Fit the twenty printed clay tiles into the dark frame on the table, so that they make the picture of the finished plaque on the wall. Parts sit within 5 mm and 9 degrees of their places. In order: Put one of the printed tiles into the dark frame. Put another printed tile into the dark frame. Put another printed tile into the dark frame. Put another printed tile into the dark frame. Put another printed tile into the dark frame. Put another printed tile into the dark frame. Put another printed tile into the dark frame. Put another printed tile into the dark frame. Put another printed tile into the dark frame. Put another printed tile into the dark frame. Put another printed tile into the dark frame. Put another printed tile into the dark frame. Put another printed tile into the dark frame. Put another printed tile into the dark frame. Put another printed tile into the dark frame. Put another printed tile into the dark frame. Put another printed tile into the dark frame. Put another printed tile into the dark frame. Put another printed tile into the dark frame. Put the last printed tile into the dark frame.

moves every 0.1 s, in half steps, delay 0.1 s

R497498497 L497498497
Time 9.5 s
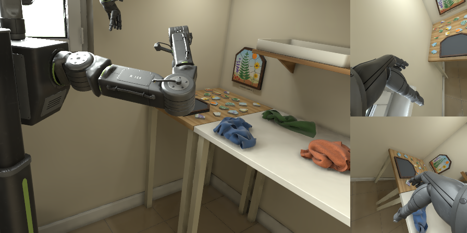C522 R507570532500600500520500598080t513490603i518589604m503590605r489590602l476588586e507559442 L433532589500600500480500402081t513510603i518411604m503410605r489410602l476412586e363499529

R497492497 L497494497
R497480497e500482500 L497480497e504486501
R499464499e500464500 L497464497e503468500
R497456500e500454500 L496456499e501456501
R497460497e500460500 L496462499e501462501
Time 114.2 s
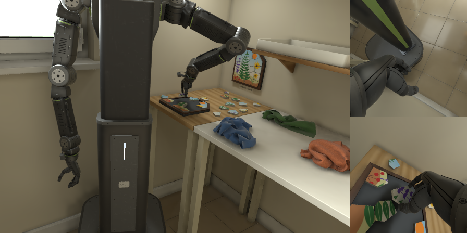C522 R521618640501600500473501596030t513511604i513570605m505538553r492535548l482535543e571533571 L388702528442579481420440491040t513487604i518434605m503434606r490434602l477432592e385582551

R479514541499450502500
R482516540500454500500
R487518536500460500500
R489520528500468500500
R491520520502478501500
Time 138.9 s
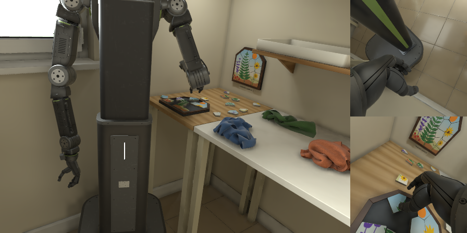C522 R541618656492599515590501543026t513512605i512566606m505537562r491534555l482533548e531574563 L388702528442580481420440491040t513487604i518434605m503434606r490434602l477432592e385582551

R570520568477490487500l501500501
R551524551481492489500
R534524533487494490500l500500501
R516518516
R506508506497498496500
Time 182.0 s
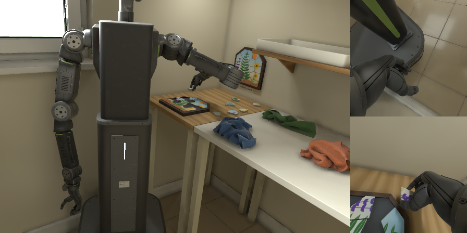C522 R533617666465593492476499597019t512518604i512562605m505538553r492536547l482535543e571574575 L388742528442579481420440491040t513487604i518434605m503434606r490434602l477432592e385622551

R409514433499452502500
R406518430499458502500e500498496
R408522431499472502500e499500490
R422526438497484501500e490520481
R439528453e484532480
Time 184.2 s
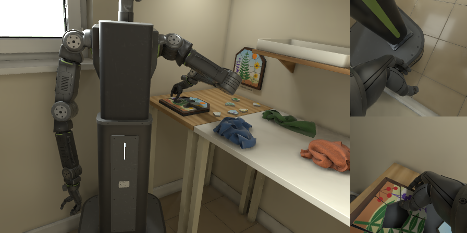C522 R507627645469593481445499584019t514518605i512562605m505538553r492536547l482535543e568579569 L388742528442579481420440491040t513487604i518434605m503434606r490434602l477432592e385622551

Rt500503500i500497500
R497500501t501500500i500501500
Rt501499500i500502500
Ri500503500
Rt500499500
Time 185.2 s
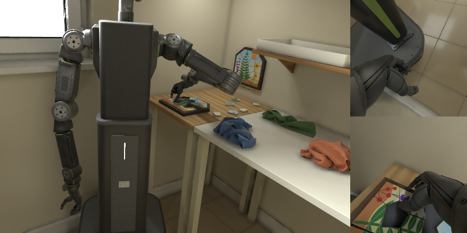C522 R508626646469593482446499584023t514515605i512564605m505538553r492536547l482535543e568579569 L388742528442579481420440491040t513487604i518434605m503434606r490434602l477432592e385622551

R571466508501536498500t499497500i500502500m500500505r500498505l500498505e466534442
R586470509500542496500m500500505r500499504l500500503e460542441
R595476509500548496500m500499504r500499504l500500502
R599482511500550496500m500499503r500500502l500500501
R599486511500550496500r500500502l500500501e467528465
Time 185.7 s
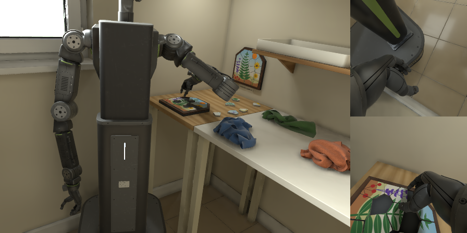C522 R523619647467594490468499595026t513512605i512566605m505537561r492534554l482534548e562584558 L388742528442580481420440491040t513487604i518434605m503434606r490434602l477432592e385622551

R600490510500550496500e465534476
R600492510500550496500l501499502
R599494511500550496500
R601494512498550495500
R601496512498550495500
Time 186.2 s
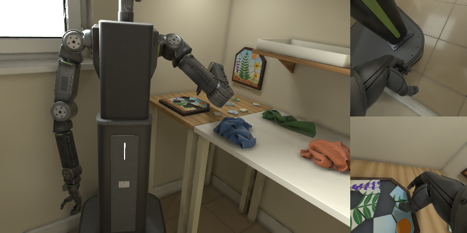C522 R543617650468595502503499600026t513512605i512566605m505536562r492534556l482533550e556589553 L388742528442579481420440491040t513487604i518434605m503434606r490434602l477432592e384622551

R601498512498550495500
R599498511500550496500
R598500513498550495500
R598500513498550495500
R598500513497552496500e512498520
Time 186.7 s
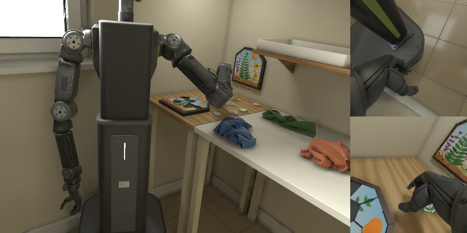C522 R565616653472595512538500593026t513512605i512567605m505536562r492534556l482532550e556591554 L388742528442579481420440491040t513487604i518434605m503434606r490434602l477432592e384622551

R600500514497552496500e518490521
R600502514498552495500e518490526
R600502514498550495500
R598504513498550495500
R598504513497550496500
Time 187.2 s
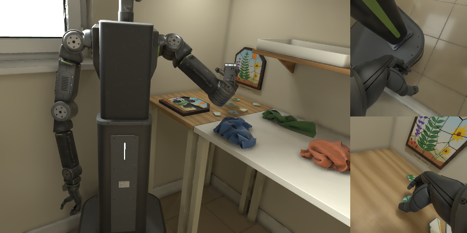C522 R586617655480596518568500573026t513512605i512567605m505536562r492534556l482532550e559590559 L388742528442579481420440491040t513487604i518434605m503434606r490434602l477432592e385622551

R597504515497550496500
R597506515496550495500
R599506516496552495500
R600508514496552495500e523482561
R600508514497552496500
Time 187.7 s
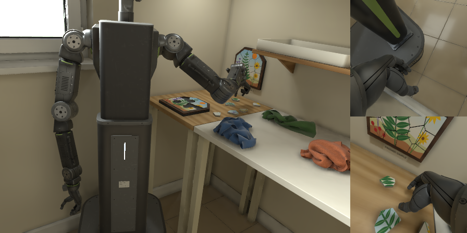C522 R605618658487597522588501548026t513512605i512567605m505536562r492534556l482532550e562589569 L388742528442579481420440491040t513487604i518434605m503434606r490434602l477432592e385622551

R598510513497550496500
R591512514497546498500
R582514513497542498500
R566514509497534496500
R549514507497526496500
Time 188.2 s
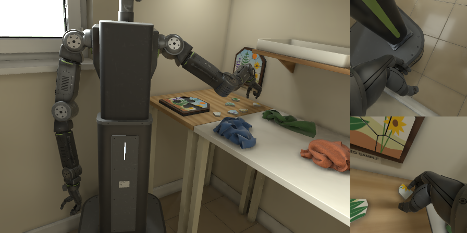C522 R627621661496597522599502512026t513512605i512567605m505536562r492534556l482532550e566585583 L388742528442579481420440491040t513487604i518434605m503434606r490434602l477432592e385622551

R529508502
R513502501499508497500
hold
R500498500
hold
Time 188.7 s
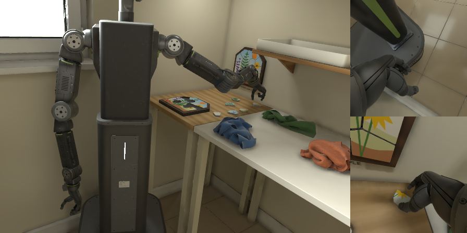C522 R634623662500598521600500501026t513512605i512567605m505536562r492534556l482532550e567582589 L388742528442579481420440491040t513487604i518434605m503434606r490434602l477432592e385622551

hold
hold
R497512501
R496526500497500501500
R496536500
R498534499
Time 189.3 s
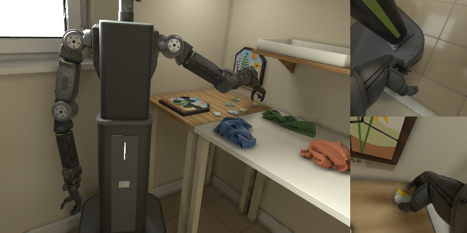C522 R633626662500598521600500500026t513512605i512567605m505536562r492534556l482532550e567583590 L388742528442579481420440491040t513487604i518434605m503434606r490434602l477432592e385622551

R498528499
R499520497
Re501500498
R498504499
hold
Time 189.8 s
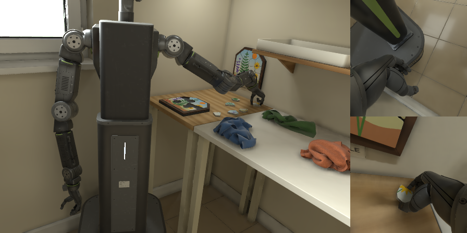C522 R634631662500598520600500500026t513512605i512567605m505536562r492534556l482532550e566584591 L389742528442579481420440491040t513487604i518434605m503434606r490434602l477432592e385622551

Rt500503500i500497500
Rt500505500i500495500
Rt500506500i500495500
Rt500501500i500499500
Rt500505499i501494499r500500499l500500499
Rt500509498i501490498m500500497r500500497l500500498
R498496499l501500498
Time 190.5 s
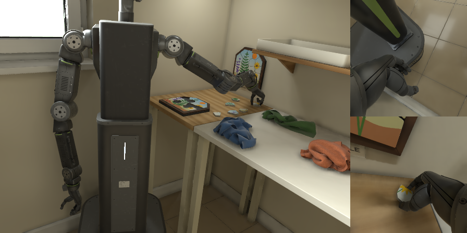C522 R633631662500598520600500500023t513515605i512564605m505536562r492534555l482532550e566584591 L388742528442579481420440491040t513487604i518434605m503434606r490434602l477432592e384622551

R498486499t501510498m500500497l501500498
R497474498i501491499m500500497r500500498l501500498
R490452497r500500498l500500498
R482434492m500500497r500500498l500500498
R465428485500496500500
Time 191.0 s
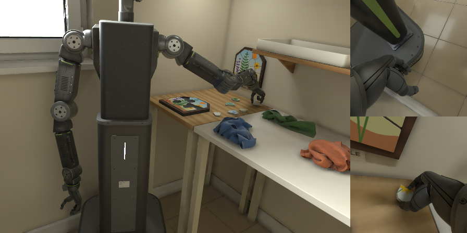C522 R633628662500598520600500500021t513516604i512563605m506536557r492534552l483533547e567583590 L388742528442579481420440491040t513487604i518434605m503434606r490434602l477432592e384622551

R451436477500492500500m500500497r500500498l500500498
R452460476500488500500
R463482480500486500500
R479498488m500501499r500501498l500501499
hold
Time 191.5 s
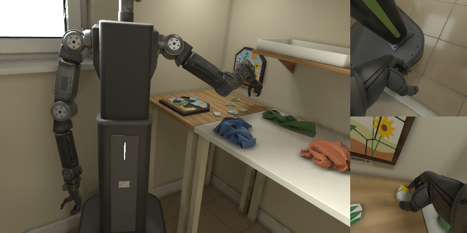C522 R625617658499598520600500506021t513516604i512563605m506536554r492533549l482533544e566585581 L388742528442579481420440491040t513487604i518434605m503434606r490434602l477432592e384622551

hold
R496498500500498500500
Ri501490498r499501499l500501499
hold
hold
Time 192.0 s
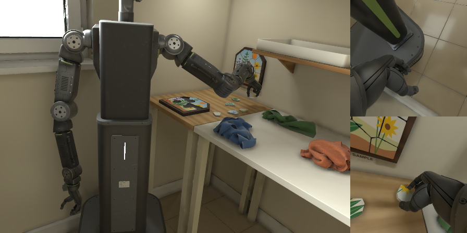C522 R624618658498598520600500509022t513516604i512563605m506537553r492535547l482534543e566586580 L388742528442579481420440491040t513487604i518434605m503434606r490434602l477432592e384622551

R500500500e503492499 Le505498498
Re503490499 L500496500e505494498
L500490500e504490500
Re498486499 L498484499e502482501
Re496484500 L498478499e500476500
